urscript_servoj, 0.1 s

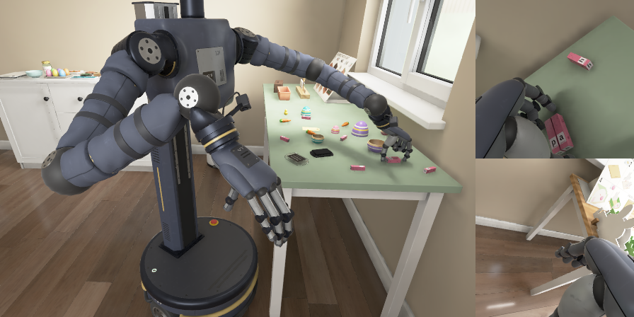R joints 22 53 -6 118 48 -89 25, 509 -353 168, 0 0 -100, 100 0 0, 96, tips 15 -12 123, 21 106 124, 4 106 125, -13 107 122, -28 104 102. L joints 62 52 -78 80 38 -64 77, 631 403 16, 0 0 -100, -80 -60 0, 42, tips 15 -8 125, 15 -86 125, 6 -44 71, -10 -41 61, -22 -39 56. Torso joints 626. Base. Camera 715 -689 472, -53 73 -44, 81 59 0
servoj([0.3796, 0.9195, -0.0978, 2.0582, 0.8303, -1.5475, 0.4381]) # right
rq_move(0) # right
set_thumb([0.015, -0.012, 0.123]) # right
set_index([0.021, 0.106, 0.124]) # right
set_middle([0.004, 0.106, 0.125]) # right
set_ring([-0.013, 0.107, 0.122]) # right
set_little([-0.028, 0.104, 0.102]) # right
servoj([1.0771, 0.9151, -1.3594, 1.3959, 0.6609, -1.1142, 1.3451]) # left
rq_move(144) # left
set_thumb([0.015, -0.008, 0.125]) # left
set_index([0.015, -0.086, 0.125]) # left
set_middle([0.006, -0.044, 0.071]) # left
set_ring([-0.010, -0.041, 0.061]) # left
set_little([-0.022, -0.039, 0.056]) # left
set_torso([0.626])
set_base([0.000, 0.000, 0.0000])

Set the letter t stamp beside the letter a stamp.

rq_move(140) # left
set_thumb([0.015, -0.007, 0.125]) # left
set_middle([0.006, -0.044, 0.073]) # left
set_ring([-0.010, -0.041, 0.065]) # left
set_little([-0.021, -0.039, 0.058]) # left
set_base([0.000, 0.000, 0.0002])
